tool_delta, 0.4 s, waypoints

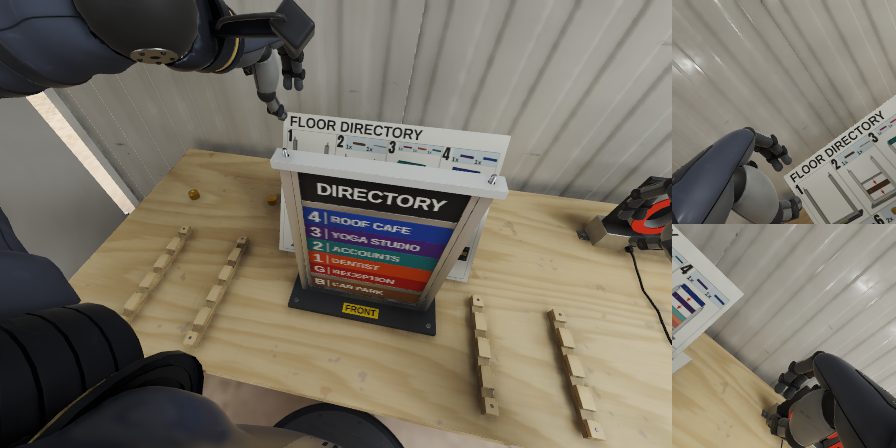R 431 309 257, 19 91 36, 16 -39 90, 24, tips 15 27 124, 24 66 125, 7 67 125, -10 40 67, -21 39 59. L -70 189 400, 13 93 36, -24 38 -89, 39, tips 15 -20 124, 24 -74 125, 6 -74 125, -10 -40 66, -22 -39 59. Base. Head 23 50. Camera 543, 0 76 65, 100 0 0

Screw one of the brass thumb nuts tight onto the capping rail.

R500500500500500500499t500500500r500500500l500500500 L394479596502489512500t500500500r500500500l500500500 B500500500
